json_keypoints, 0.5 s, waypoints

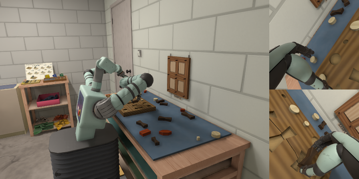R 433 122 92, 0 0 -100, 98 21 0, 46, tips 14 9 104, 17 67 105, 3 67 105. L 498 460 145, 0 -1 -100, -97 25 0, 81, tips 13 10 103, 18 -89 104, 3 -90 105. Base. Camera -96 -1147 568, 37 89 -27, 92 -39 -3
{"right": {"points": [433.2, 122.1, 212.5, 401.1, 115.4, 92.5, 465.2, 129.1, 92.5], "thumb": [13.9, 8.7, 104.5], "index": [17.4, 67.0, 105.0], "middle": [3.1, 66.8, 105.0]}, "left": {"points": [498.4, 460.4, 265.0, 449.2, 472.4, 145.2, 546.5, 446.8, 144.8], "thumb": [12.7, 10.4, 103.3], "index": [17.8, -89.1, 104.3], "middle": [3.4, -89.5, 105.2]}, "base": [0.0, 0.0, 0.000]}

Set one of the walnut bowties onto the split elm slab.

{"right": {"points": [434.7, 124.7, 194.9, 409.7, 119.0, 75.0, 459.2, 130.4, 74.8], "thumb": [12.9, 28.6, 101.6], "index": [17.2, 56.5, 103.4], "middle": [3.3, 59.3, 103.2]}, "left": {"points": [498.7, 460.8, 264.7, 449.4, 472.9, 144.9, 546.6, 447.3, 144.5]}}
